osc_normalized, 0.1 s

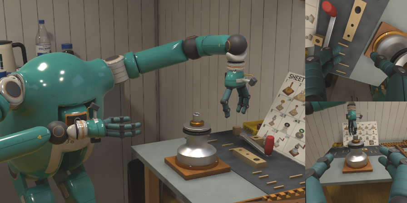R 456 -2 189, 38 93 -1, 93 -38 1, 95, tips 0 -57 146, 12 56 146, -12 55 146. L 579 368 179, -1 0 -100, 0 -100 0, 58, tips 0 38 146, 12 -37 147, -12 -37 147. Base. Camera 1582 -924 659, -72 65 -26, 67 74 -2

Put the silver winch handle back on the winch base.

[0.000, 0.000, 0.000, 0.000, 0.000, 0.000, -0.52, 0.000, 0.000, 0.000, 0.000, 0.000, 0.000, 0.000, 0.000, 0.000, 0.031, 0.127, -0.074, -0.005, 0.002, -0.115, 0.08, 0.000, 0.000, 0.000, 0.000, 0.000, 0.000, 0.000, 0.000, 0.000, 0.000, 0.000, 0.000]
